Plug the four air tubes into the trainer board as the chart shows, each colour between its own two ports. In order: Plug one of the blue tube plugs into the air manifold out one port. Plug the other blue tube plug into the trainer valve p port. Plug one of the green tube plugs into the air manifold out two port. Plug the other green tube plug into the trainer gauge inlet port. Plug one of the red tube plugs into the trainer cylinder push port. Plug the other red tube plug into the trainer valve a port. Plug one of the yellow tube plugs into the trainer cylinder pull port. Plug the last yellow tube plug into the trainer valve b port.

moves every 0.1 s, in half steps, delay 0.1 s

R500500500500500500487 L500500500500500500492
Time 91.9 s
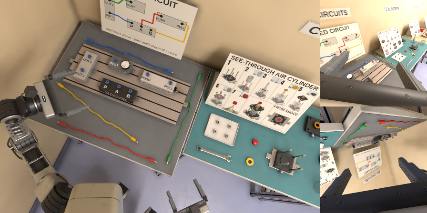C573 R537763250459521589409493459110e526803162 L445695322586522546541525412110e381752286

R508502514501500497500 L510510508497500499500
R520504534502498492475 L523528519493502500483
R536506565502496485500 L544552532489504502500
R550508589501494478474e563488572 L563574539485506502485
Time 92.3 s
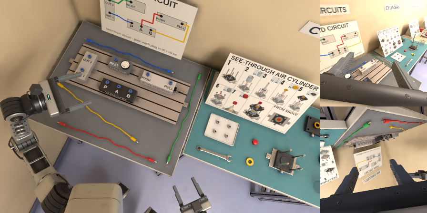C573 R539764253459521589409496459073e529803165 L448697324586523545540522411088e381753286

R559508602500494472500e571478584 L572588539482506501500
R561506606499496468486e571470581 L575592532482506501485
R564504604497498464500e570462579 L575594521483508503500
R571500600495500461500e567452577 L574596512485508502486
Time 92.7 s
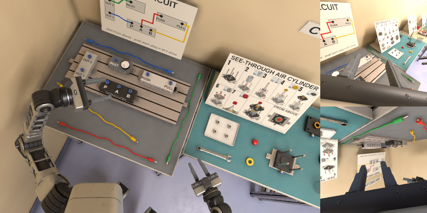C573 R552765277461530587412517455033e544799182 L465718332588530536535510407058e384759285

R578496596494502459500e566442572 L575596502485508502500
R586492591492504456500e563434567 L577596492486510504489
R596486580491506454500e560428562 L576594483488510503500
R605478568490508452500e553422554 L575594477489510502500
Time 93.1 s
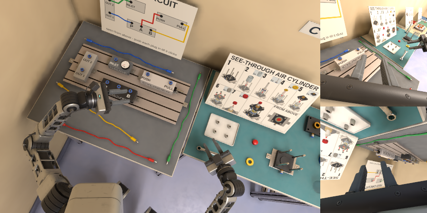C573 R567765295471543585420538454033e558786198 L479736333589535528529502404033e388765285

R594476549490510459500 L575592465489512502500
R574480531493508469500 L572590457489512502500
R546488515496506481500 L570586449489512502500
L569582440489514502500
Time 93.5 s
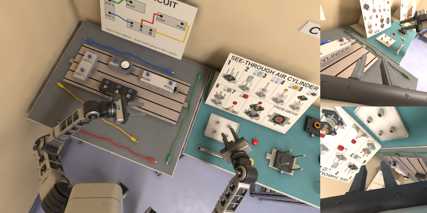C573 R588760307491555583432557455033e568772207 L497759324591538516520493402033e394774283

R503498501 L567578432491514501500
L563576426493514500500
L560572418492516498500
L557564412492516498500
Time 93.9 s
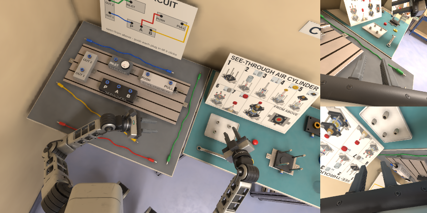C573 R589760307493555583432558455033e568770208 L512776309592539503509486401033e402782279

L554558407492516498500e534540463
L550554400493516497500
L540544411495514496500
L527528433496512498500
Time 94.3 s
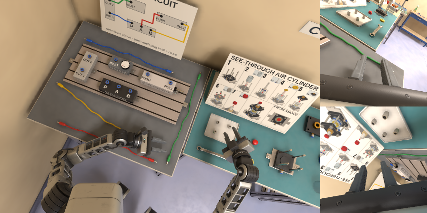C573 R589760307493555583432558455033e568770208 L523787291593537492498482402033e409791271

L516514460
L507506484497502499500
hold
hold
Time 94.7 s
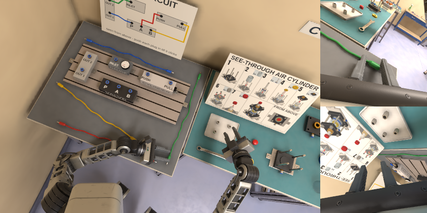C573 R589760307493555583432558455033e568770208 L527791282593535486493479402033e411794267

hold
R500494500 L498496501
R500482500e498482501 L500482500e500482500
R500466500e498466501 L500466500e502464499
R500454500e500456500 L500452500e501456502
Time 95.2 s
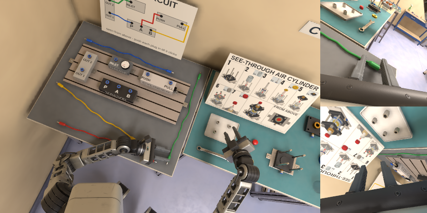C573 R589758307493555583432558455033e568769208 L527790282592535486493479403033e411792267

R500450500e504454502 L500450500e502458503
R500452500e501456502 L500452500e502458503
R499460498e500460500 L500458500e500458500
R500460500e500460500 L500460500e500458500
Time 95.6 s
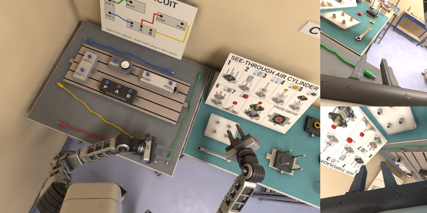C573 R589747307493555583432558455033e569759208 L527779282592535486493479402033e411783268

R500462500e500460500 L500462500e500460500
R500470500e498464497 L500470500e498462497
R500486500e498480497 L500486500e499474494
hold
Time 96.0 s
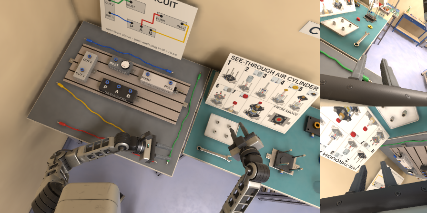C573 R589739307493555583432558455033e569751208 L527771282593535486493479402033e411774267

hold
hold
hold
hold
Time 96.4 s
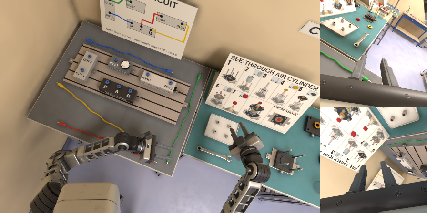C573 R589739307493555583432558455033e568750208 L527771282593535486493479402033e411773267

B500500504
B500500512
B500500521
R498500501 B500500529
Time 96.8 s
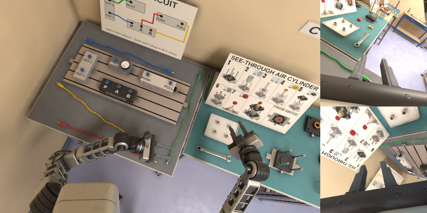C573 R587739309491555583433558454033e568750209 L525771283593535487494479402033e410773266

L498500501 B500500538
R498500501 B500500546
B500500553
B500500560
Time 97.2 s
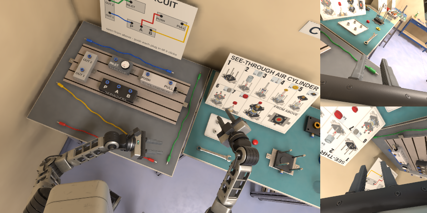C573 R573739322482555581438558447033e565750220 L515771289594535497505479402033e402773259

B500500566
R498498501 B500500571
L498500501 B500500575
B500500578
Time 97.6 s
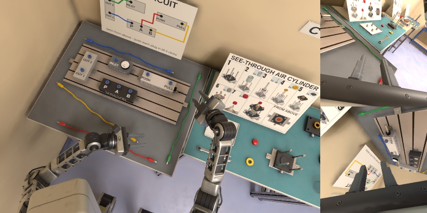C573 R546739340467555576450558436033e558750239 L495771296592535516524479405033e390773245

B500500580
R500500500 B500500581
R500500500500498500500 B500500581
B500500581
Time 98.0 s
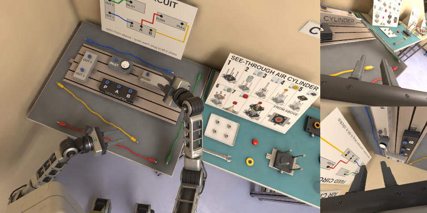C573 R507739355449555566467558426033e544750260 L469771300586535537546479414033e379773225

B500500579
B500500576
B500500572
B500500567
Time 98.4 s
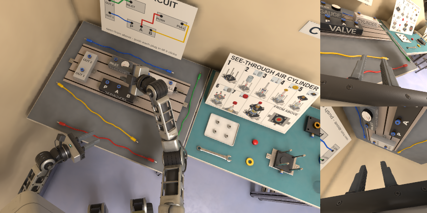C573 R467739360435556551486558420033e526749276 L443771297574535557565479427033e374773203

B500500561
B500500555
R502500499 B500500548
L503500501 B500500541
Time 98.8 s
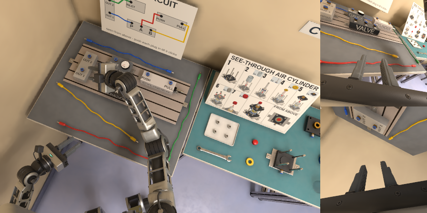C573 R436739357426556538502558419033e509749286 L424771290562535570578479441033e374773185

R503500501 B500500532
R503500501500502500500 B500500524
B500500515
R503500501
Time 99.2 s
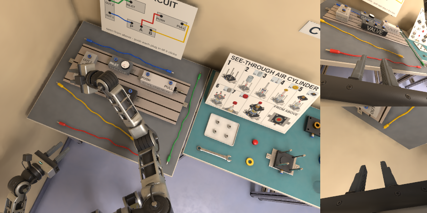C573 R419739352423556531510558419033e499750289 L414771285555535576584479449033e375773176

B508500501
L503500501 B521500501
B535500503
L498502504 B546500505
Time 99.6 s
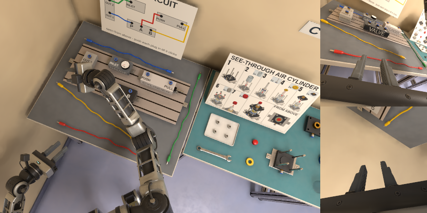C573 R417738353422555531510559420033e496750293 L412770286554535577584479450033e374773178

B555500506
B559500506
B559501505
B555501505
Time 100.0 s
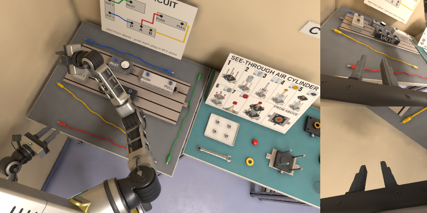C573 R405739372422555529511558420033e484750313 L401770304553535577585479452033e363773196

B547500505
B537500504
B524500502
hold
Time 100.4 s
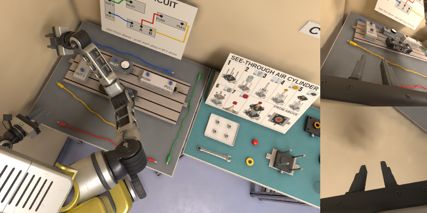C573 R390739393422556528513558420033e472750332 L388771325552535578586479453033e353773214

hold
hold
hold
hold
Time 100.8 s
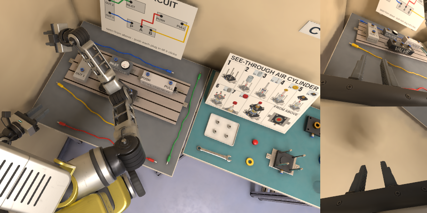C573 R389738394422555528513558420033e471750334 L387770327551535578586479453033e352773215

hold
hold
R516504507495504496500
R533506516488508491503
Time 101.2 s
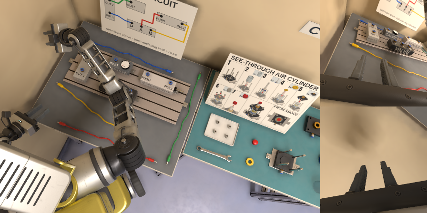C573 R389739394422556528513558419033e471750334 L387771327551535578586479453033e352773215

R543508533478516483500
R547508549470522476500
R548508562468528473500
R549512571469534474503
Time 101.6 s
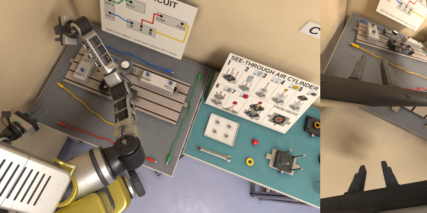C573 R399741403434571526508541409036e472742339 L387771327551535578586479453033e352773216

R548518574472538477500
R549526571477542481500
R548542562480546486500
R551558551485548490500
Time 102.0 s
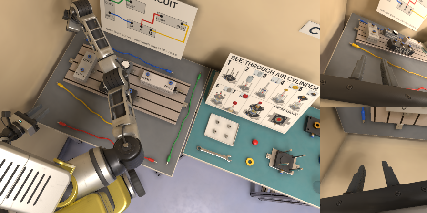C573 R410745418454585526485521403039e468725344 L387771327551535578586479453033e352773216

R553576534492550498500
R550590517496550505500e550570494
R542602501498550513500
R533602490501548521500
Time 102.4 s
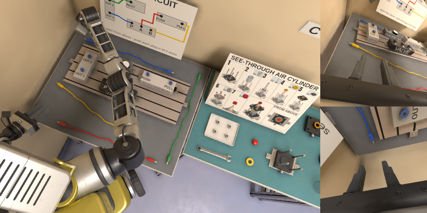C573 R420763424465587535451515414039e472729344 L387770327551535578586479453033e352773216

R519598489505544527500
R507586496507538531500
R498562504506528526500
R492536510504518519500
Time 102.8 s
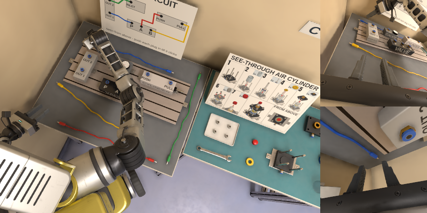C573 R424783423461579548425504434039e483749336 L387771327551535578586479453033e352773216

R492516507503510510500
hold
hold
hold
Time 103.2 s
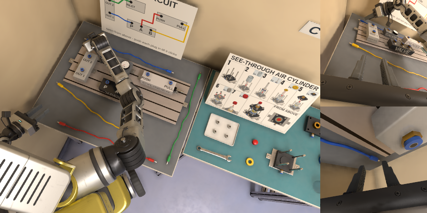C573 R423786424460575553421500439039e483753334 L387771327551535578586479453033e352773216

R489516513500498500500
R479532524498496501500
R474538527
R478534525500498500500
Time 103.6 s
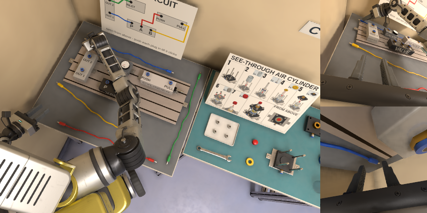C573 R420790427458575551422499437039e479750335 L387771327551535578586479453033e352773216

R487524517
R492520510499500498461
R495522508
R496522505501502497500
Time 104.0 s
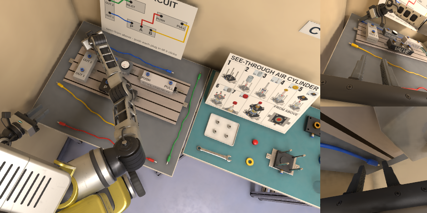C573 R418793430457575550423499436039e472744338 L387770326551535578586479453033e352773216

hold
hold
R498504497
hold
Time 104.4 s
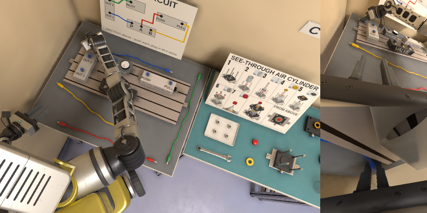C573 R417795430459575551422500437013e471744337 L387771327551535578586479453033e352773216

hold
hold
hold
R498488501504492495500
R495474503507484489500
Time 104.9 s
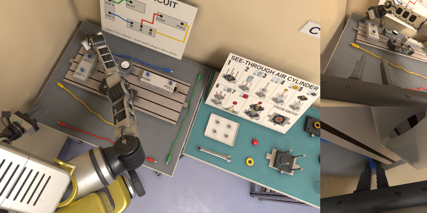C573 R417795430459575551423501436013e471744338 L387771327551535578586479453033e352773216

R488458503515474482500
R479450503521464476500
R474450504523460472500
R468446505523460472500
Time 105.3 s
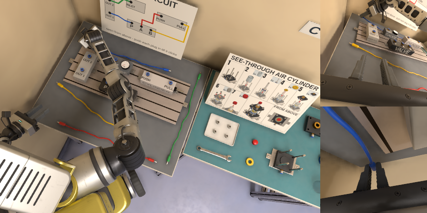C573 R415787431459575551437517424013e471742339 L387771327551535578586479453033e352773216

R463446501521460473500
R461444500521460473500
R462444499523458472500
R463444496523458472500
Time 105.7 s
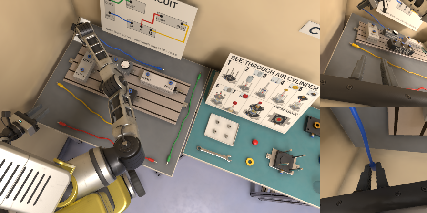C573 R407775431459575552468541415012e467735341 L387771327551535578586479453033e352773216

R463446492521460473500
R465448488521460473500e480480498
R467450484524458474500
R473452481524458474500
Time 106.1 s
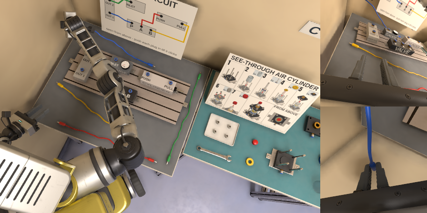C573 R398762429458575552509560420012e462728342 L387771327551535578586479453033e352773216

R480456477524460474500
R484462472525460476500
R488468468525458476500
R494470466524458474500
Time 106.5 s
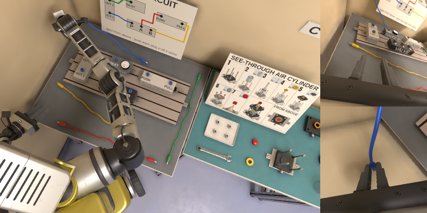C573 R394753424456573553543569441012e464728342 L387771327551535578586479453033e352773216

R500476461524460474500
R505482457525460476500
R512488453526460477500
R517494450525460476500
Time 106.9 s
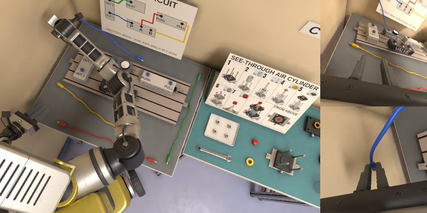C573 R394748415454571553570566473012e472731343 L387771327551535578586479453033e352773216

R523502449525460476500
R528508446526460477500e562522495
R533516446528460476500e567524491
R536520446529460478500
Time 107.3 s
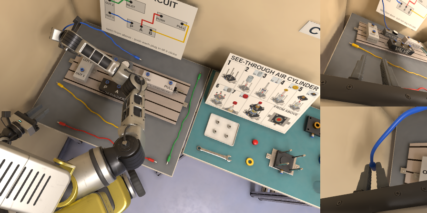C573 R400749403450569553584554509012e485736343 L387771327551535578586479453033e352773216

R538530447529460478500
R542538445531462477500
R541546448531462477500
R541554452532462479500
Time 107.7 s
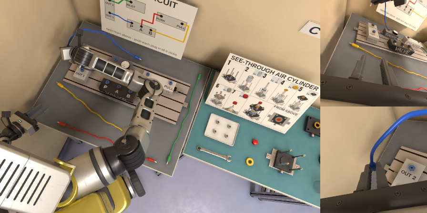C573 R408756391446565553583533544012e501739340 L387771327551535578586479453033e352773216

R540562458532462479500
R536566462532464479500
R526556473526472485500
R516540484517482490500
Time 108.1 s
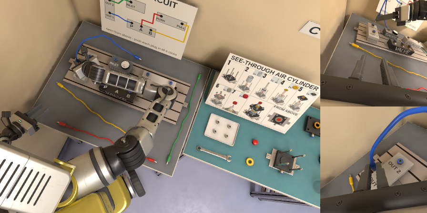C573 R416769382442561553571507570012e516740334 L387771327551535578586479453033e352773216

R508522493509490495500
hold
hold
hold
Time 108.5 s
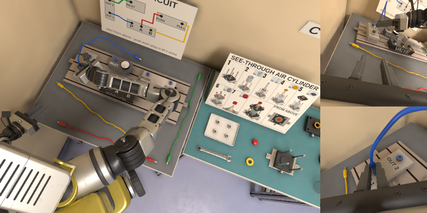C573 R418773381440560553566500575012e520740332 L387771327551535578586479453033e352773216

hold
hold
hold
R497506502500500496500
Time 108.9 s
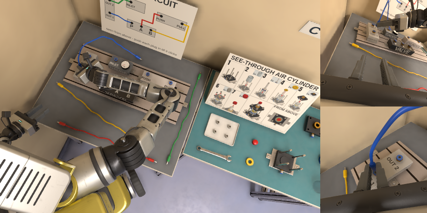C573 R418773381440560553566501575012e520740332 L387771327551535578586479453033e352773216

R493514504499500494500
R493516504
R498514501
R500512500
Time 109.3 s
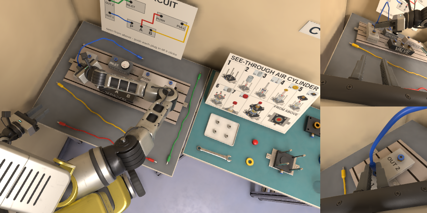C573 R417775382442562552566499575012e518741333 L387771327551535578586479453033e352773216

R500512500
R500516500
R500524500
R502532499
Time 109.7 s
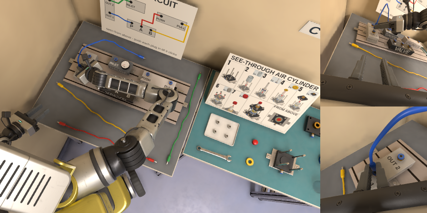C573 R417776382441561553566499575012e518742332 L387770327551535578586479453033e352773216

R502542499
R502552499
R502558499
R505560497
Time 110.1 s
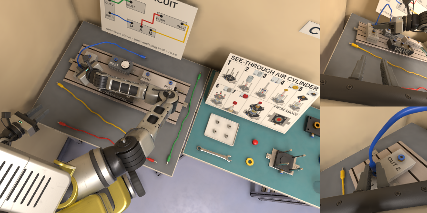C573 R416777382439557555566498575013e519743331 L387770326551535578586479453033e352773216

hold
R507544496
R505534497
R504528495
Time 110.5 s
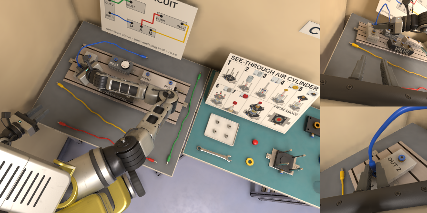C573 R416777382439558554566499575012e518743331 L387771327551535578586479453033e352773215

R504524495
R504522495
hold
R504522495494500494500
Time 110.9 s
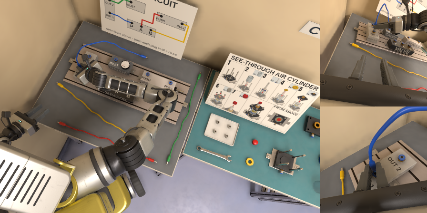C573 R416777382440560554566499575012e518743332 L387771327551535578586479453033e352773216

hold
hold
R503508498496500498500
R500494500500500500500
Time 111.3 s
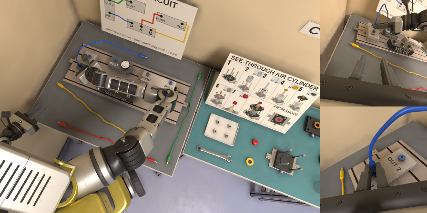C573 R416777382440560553566499575012e518742332 L387770327551535578586479453033e352773216

R500488500
R498484501
hold
R500496500
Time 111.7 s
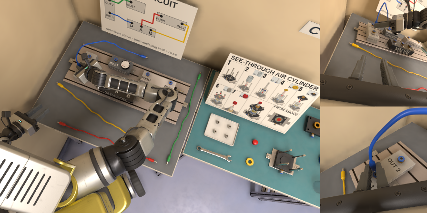C573 R416775382440560554566499575012e518742333 L387770327551535578586479453033e352773216

hold
R500500500
hold
hold
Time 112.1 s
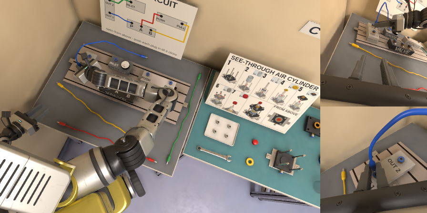C573 R416775382440560554566499575012e518742333 L387770327551535578586479453033e352773216

hold
hold
R499502498
hold
